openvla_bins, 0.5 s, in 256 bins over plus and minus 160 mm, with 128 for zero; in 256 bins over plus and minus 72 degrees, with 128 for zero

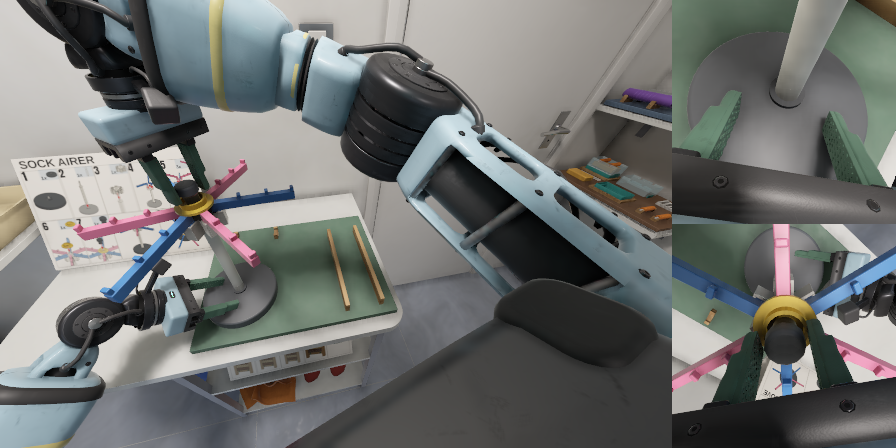R -230 -55 347, 0 73 68, -49 59 -64, 38. L -255 159 514, 61 4 79, 67 50 -54, 70. Base. Head -26 43. Camera 526, 0 -73 -68

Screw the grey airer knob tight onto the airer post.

128 128 128 128 170 167 54 128 128 128 128 128 128 162 128 128 128 128 128
